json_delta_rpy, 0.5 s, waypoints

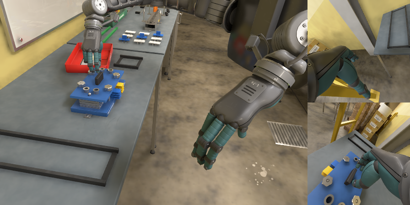R 524 -369 132, -2 1 -100, 57 82 0, 37, tips 15 21 124, 24 73 125, 6 73 125, -10 40 66. L 496 235 229, 0 0 -100, -100 0 0, 96, tips 15 12 123, 21 -106 124, 4 -106 125, -12 -107 122. Base. Camera 792 433 533, -46 -69 -56, -85 53 5

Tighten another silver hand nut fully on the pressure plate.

{"right": {"position": {"x": 6.2, "y": -59.0, "z": -10.3}, "rotation": {"roll": -0.3, "pitch": -0.9, "yaw": 46.0}, "thumb": {"thumb_x": 0.5, "thumb_y": -0.4, "thumb_z": -0.7}, "index": {"index_x": 0.0, "index_y": 0.1, "index_z": 0.0}, "middle": {"middle_x": 0.0, "middle_y": 0.1, "middle_z": 0.0}, "ring": {"ring_x": 0.0, "ring_y": 0.0, "ring_z": 0.2}}, "left": {"position": {"x": 0.2, "y": 0.0, "z": 0.2}}}
